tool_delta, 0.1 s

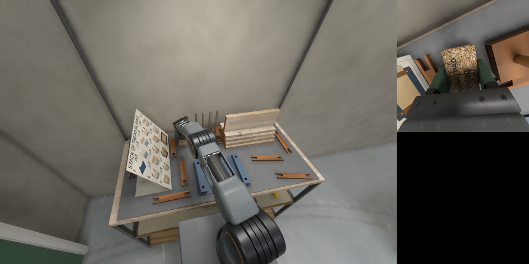R -104 764 700, 0 93 37, 100 0 -1, 55. Base. Head -12 46. Camera 817, 0 72 70, 100 0 0

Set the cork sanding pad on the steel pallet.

R511506454500500500490 E500500
